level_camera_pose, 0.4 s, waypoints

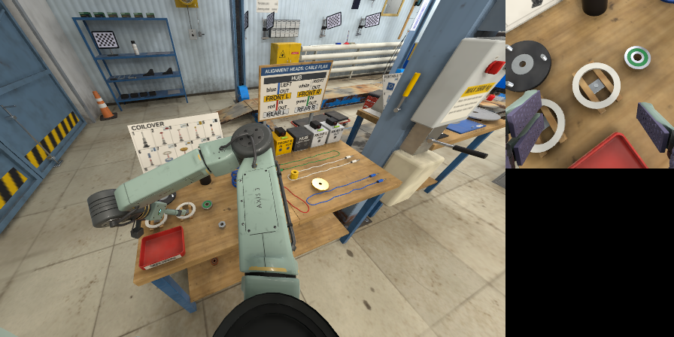R -309 524 376, 9 81 57, 97 7 -25, 99. Base. Head 17 41. Camera 623, 0 66 76, 100 0 0
R423631344509581557597507475099 B500500500 E500500

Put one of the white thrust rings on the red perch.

R402637339496581558600508496099 E499500
